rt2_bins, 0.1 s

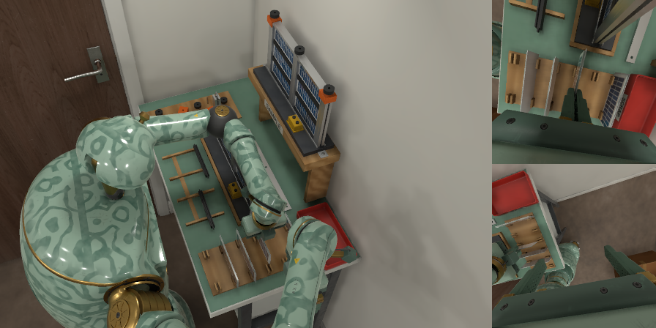R 438 -258 267, 1 0 -100, 0 -100 0, 110. L 432 -14 88, -1 18 -98, 100 4 0, 2. Base. Camera 176 -625 1259, 20 58 -79, 95 -32 1

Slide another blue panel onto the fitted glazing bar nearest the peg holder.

0 128 128 128 128 128 128 0 126 144 138 128 128 128 254 128 128 128
